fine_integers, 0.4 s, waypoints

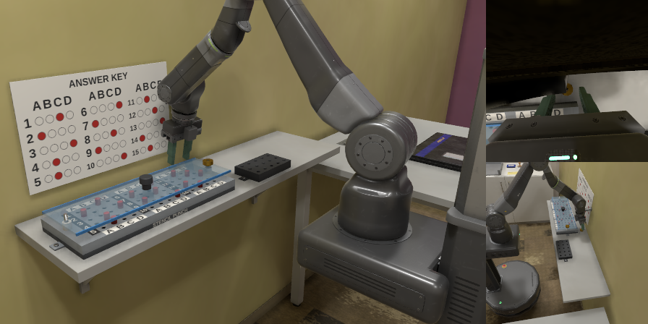R 653 26 49, 22 0 -98, 0 -100 0, 47. Base. Camera -270 814 498, 61 -71 -36, -76 -65 1
65267,2562,4908,-31197,55,-3470,4690,0,0,0

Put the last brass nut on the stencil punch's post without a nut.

65229,2674,1879,-31198,78,-3460,4690,3,1,0
